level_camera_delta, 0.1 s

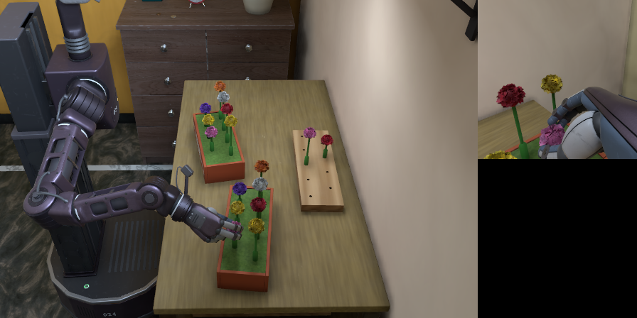R -8 828 722, 69 65 30, 53 -17 -83, 27, tips 13 18 105, 20 55 105, 5 59 105, -8 37 47, -19 35 43. Base. Camera 965, 0 65 76, 100 0 0

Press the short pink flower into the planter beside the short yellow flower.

R499498499500501501486t500505499i500498499m500497499r500500500l500500500 B500500500
